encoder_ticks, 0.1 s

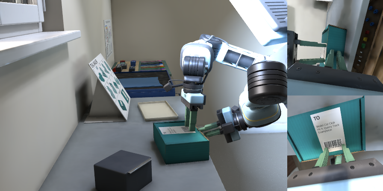R joints 147 8 -104 83 -71 81 68, 538 14 897, 8 0 -100, 6 -100 0, 42. L joints 142 14 -122 135 15 -89 33, 495 8 865, 90 -27 -34, -32 10 -94, 10. Torso joints 279. Base. Camera 788 1132 1282, -8 -97 -23, -99 9 -4
3721,2135,862,2995,1239,2965,2825,42,3665,2210,660,3583,2218,1037,2421,10,279,0,0,2048

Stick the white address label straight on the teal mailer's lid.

3716,2135,860,2996,1242,2965,2824,42,3665,2212,660,3579,2218,1042,2421,10,279,0,0,2048
